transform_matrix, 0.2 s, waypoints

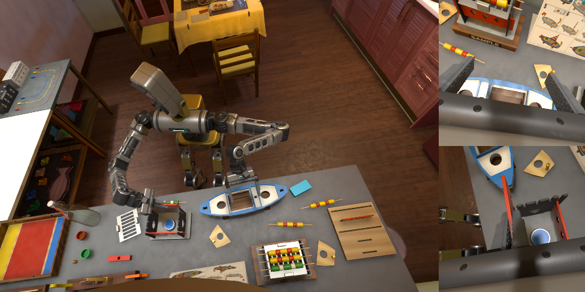R 493 -3 220, -10 66 -75, 99 15 -1, 4. L 426 378 285, 64 24 -73, 34 -94 0, 110. Base. Camera 725 451 1226, -49 -20 -85, -15 98 -15
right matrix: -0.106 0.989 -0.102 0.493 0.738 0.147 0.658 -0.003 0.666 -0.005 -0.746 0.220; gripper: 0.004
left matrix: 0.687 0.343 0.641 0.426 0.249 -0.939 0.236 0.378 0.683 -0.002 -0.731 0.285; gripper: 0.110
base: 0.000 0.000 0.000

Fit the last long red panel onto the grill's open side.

right matrix: -0.117 0.987 -0.108 0.496 0.738 0.159 0.656 -0.002 0.665 -0.003 -0.747 0.206; gripper: 0.000
left matrix: 0.687 0.343 0.641 0.426 0.249 -0.939 0.235 0.378 0.683 -0.002 -0.731 0.285
